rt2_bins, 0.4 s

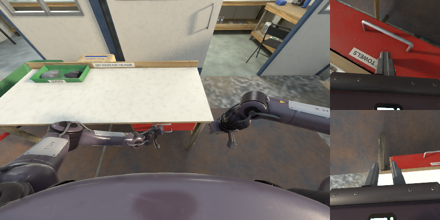R 374 -268 951, 17 0 -98, 0 100 0, 26. L 501 32 757, 66 -32 -68, 0 91 -42, 0. Base. Head 0 54. Camera 127 -1 1506, 58 0 -81, 0 -100 0

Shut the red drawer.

0 128 128 128 128 128 128 105 112 128 131 128 128 128 165 128 128 128 128 128
